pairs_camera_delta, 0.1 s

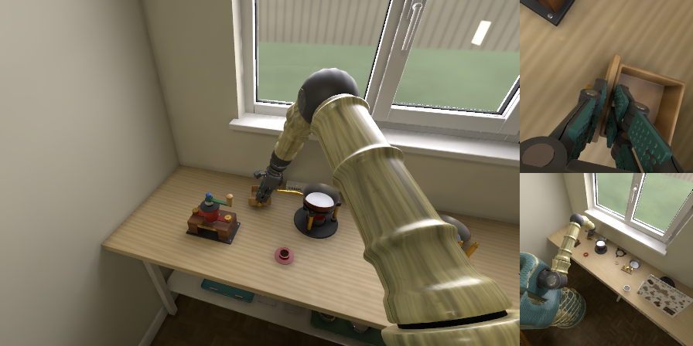R 10 107 1067, -35 76 55, -1 -59 80, 12. Base. Camera 783, 0 -81 -59

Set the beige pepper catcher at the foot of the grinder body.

position x=-7 y=-35 z=-25 rotation rx=+0.0 ry=+0.8 rz=+0.6 grip=-5 | base forward=+0 left=+0 turn_left=+0.0
